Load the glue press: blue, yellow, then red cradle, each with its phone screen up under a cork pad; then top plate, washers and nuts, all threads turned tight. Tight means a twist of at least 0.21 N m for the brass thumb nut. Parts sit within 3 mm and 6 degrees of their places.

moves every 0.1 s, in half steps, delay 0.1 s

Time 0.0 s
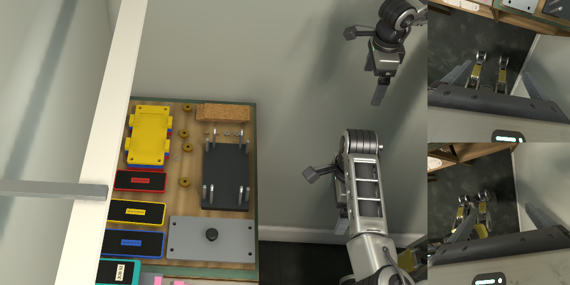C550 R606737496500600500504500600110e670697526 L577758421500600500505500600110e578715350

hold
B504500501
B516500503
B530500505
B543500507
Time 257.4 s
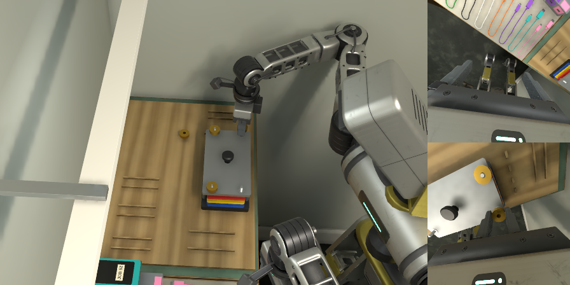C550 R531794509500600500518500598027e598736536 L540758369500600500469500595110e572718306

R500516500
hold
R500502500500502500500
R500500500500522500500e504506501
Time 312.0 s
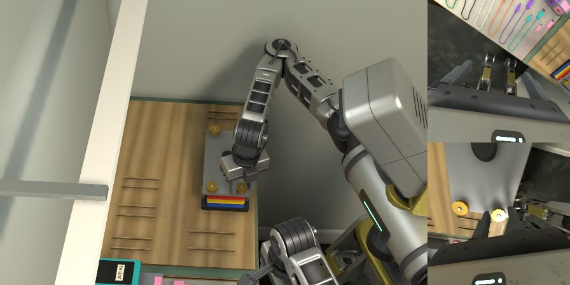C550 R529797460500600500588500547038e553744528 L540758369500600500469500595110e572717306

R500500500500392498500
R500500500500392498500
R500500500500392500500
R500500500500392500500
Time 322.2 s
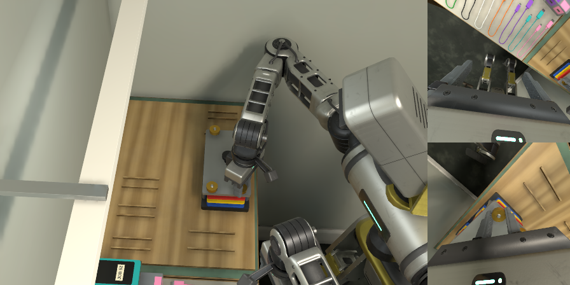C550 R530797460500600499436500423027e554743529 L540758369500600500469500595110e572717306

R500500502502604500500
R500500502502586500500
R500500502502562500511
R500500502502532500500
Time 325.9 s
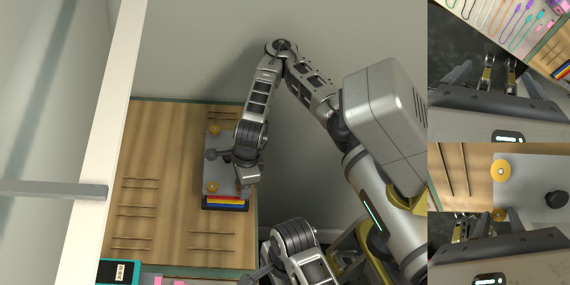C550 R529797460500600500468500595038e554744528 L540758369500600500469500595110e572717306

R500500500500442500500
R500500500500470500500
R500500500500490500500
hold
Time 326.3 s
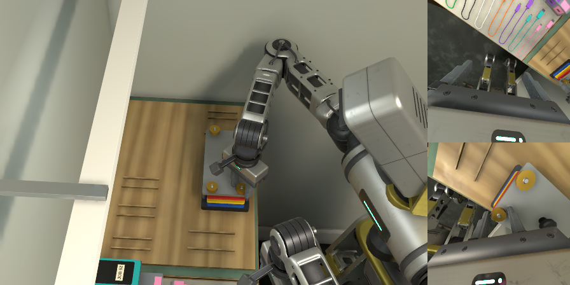C550 R530797460500600500430500571038e554744529 L540758369500600500469500595110e572717306

R500500502500500500462
hold
R500500500
hold
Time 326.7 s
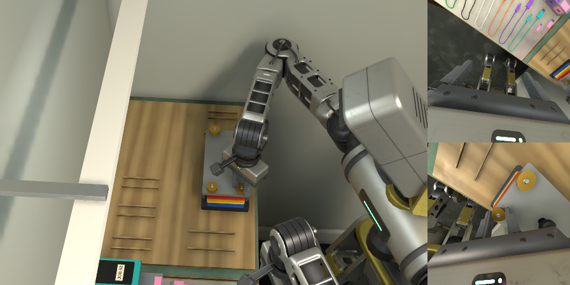C550 R530797460500600499429500570027e554744529 L540758369500600500469500595110e572717306

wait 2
R500500500500522500500
R500500500500548500500
R500500500500574500500
R500500500500594500500
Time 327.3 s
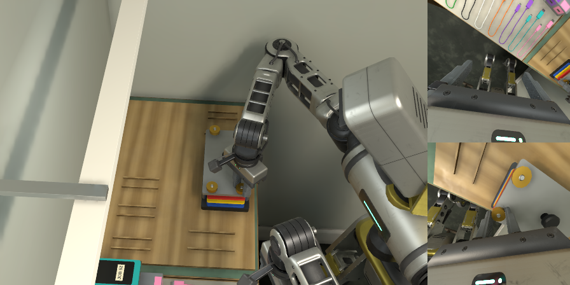C550 R530797460500600500442500582027e554744529 L540758369500600500469500595110e572717306

R500500500500602500500
R498500500500598500500
R498500500500574500500
R498500500500548500500
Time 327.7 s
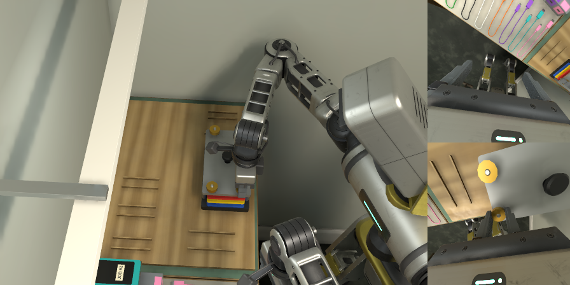C550 R530797460500600500511500599027e554744529 L540758369500600500469500595110e572717306

R498500500500536500500
R500500500500534500500
R500500500500534500500
R498500502500534500500
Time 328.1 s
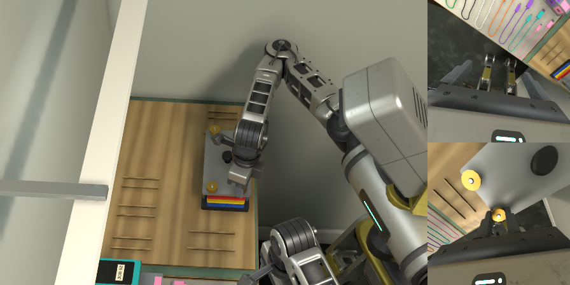C550 R530797460500600500543500590027e554744528 L540758369500600500469500595110e572717306

R498500502500534500500
R498500502500534500500
R500500502502534500500
R500500502502534500500
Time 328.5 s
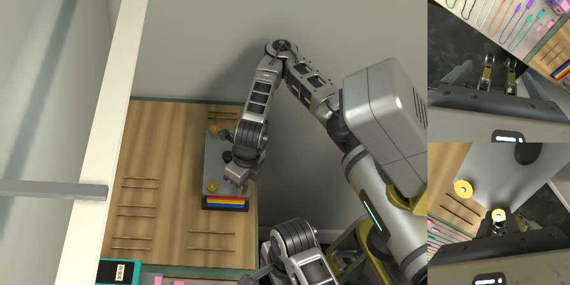C550 R530797460500600500564500576027e554744528 L540758369500600500469500595110e572717306

R500500502500534500500
R500500502500540500500
R500500502502564500500
R500500502502590500500
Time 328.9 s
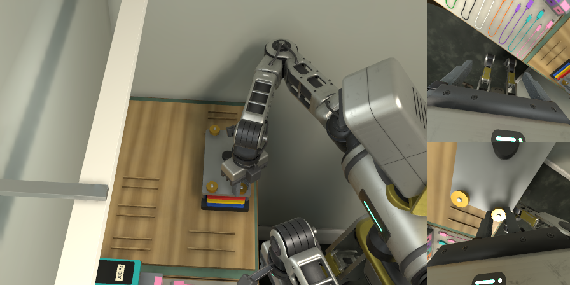C550 R530797460500600500583500556027e554744528 L540758369500600500469500595110e572717306

R500500502502600500500
R500500502502598500500
R500500502502574500500
R500500502502548500500
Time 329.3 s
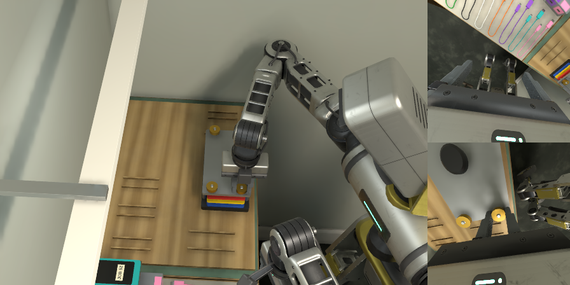C550 R529797460500600500599500488027e554745528 L540758369500600500469500595110e572717306

R500500502502538500500
R500500502502536500500
R500500502502534500500
R500500502502538500500
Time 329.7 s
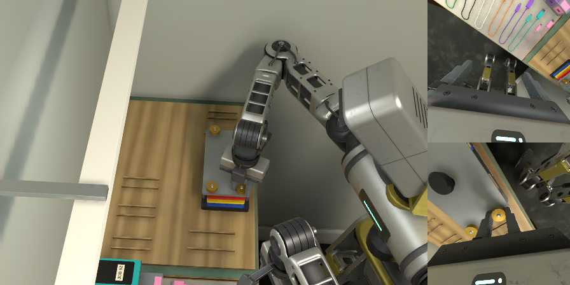C550 R529797460500600500590500456027e554745528 L540758369500600500469500595110e572717306

R500500502502562500500
R500500502502584500500
R500500500500492500500
hold
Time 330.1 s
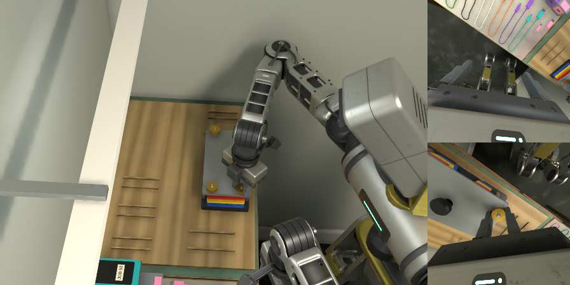C550 R529797460500600500562500421027e554745528 L540758369500600500469500595110e572717306

hold
hold
hold
R500500500500522500500
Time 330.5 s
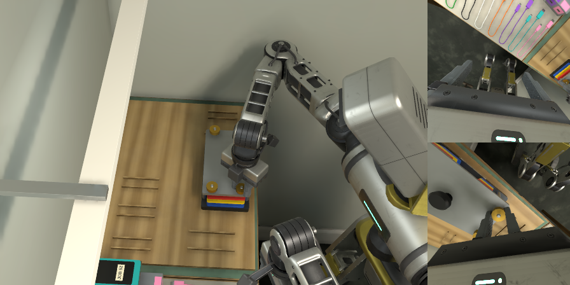C550 R529797460500600500576500435027e553745528 L540758369500600500469500595110e572717306

R500500500500548500500
R500500500500576500500
R500500500500598500500
R500500500502610500500
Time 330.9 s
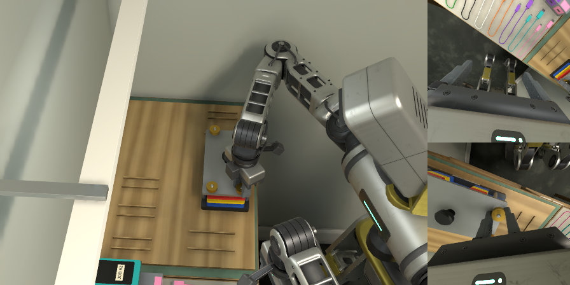C550 R529797460500600500543499410027e554745528 L540758369500600500469500595110e572717306

R500500500502608500500
R500500500500590502500
R500500500500566502508
R500500500500536500500
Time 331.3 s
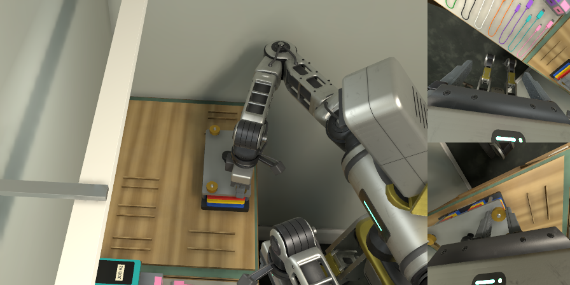C550 R529798460500600500473500404031e553745528 L540758369500600500469500595110e572717306

hold
R500500500
hold
hold
R500490500
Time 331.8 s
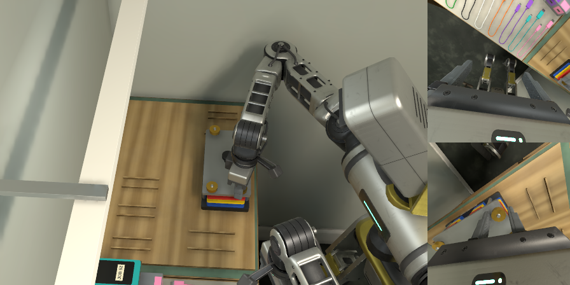C550 R529797460500600500464500407038e553746528 L540758369500600500469500595110e572717306

R500480500
R500474500
R500476500500498500503
R498484500500494500500
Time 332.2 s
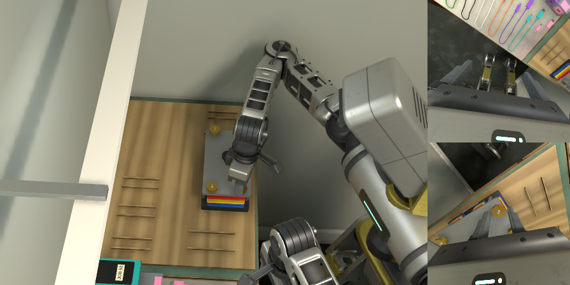C550 R529793460500600500464500407038e553745528 L540758369500600500469500595110e572717306

R494490499500488500500
R488494500500480500500
R482496501500472500500
R478496502500466500500
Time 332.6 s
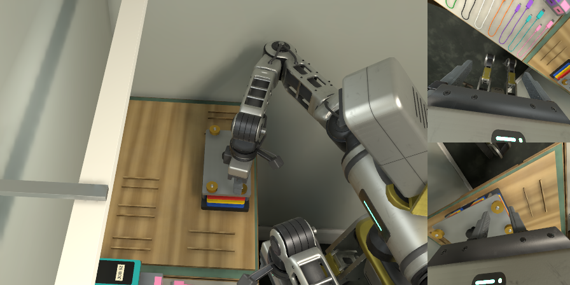C550 R527791460500600500476500403041e552745528 L540758369500600500469500595110e572717306

R476498500500464500500
R476498500500464500500
R476498502500464500500
R476500502500464500500
